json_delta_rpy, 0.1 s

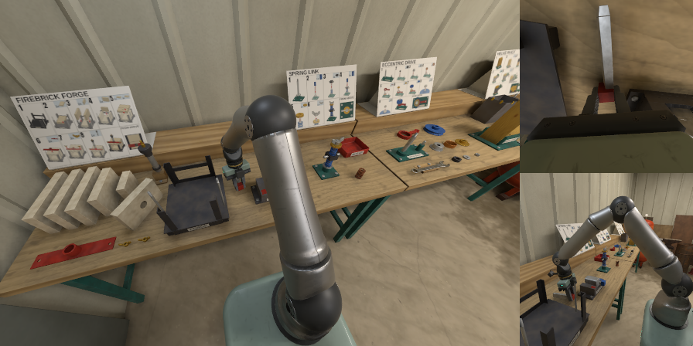R 523 82 25, -20 -4 -98, 23 -97 -1, 26. Camera 11 129 655, 66 -18 -73, -27 -96 0

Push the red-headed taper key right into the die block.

{"arm": {"position": {"x": -19.2, "y": -10.1, "z": 13.7}, "rotation": {"roll": -0.2, "pitch": -0.3, "yaw": -1.4}, "grip": 0.14}}
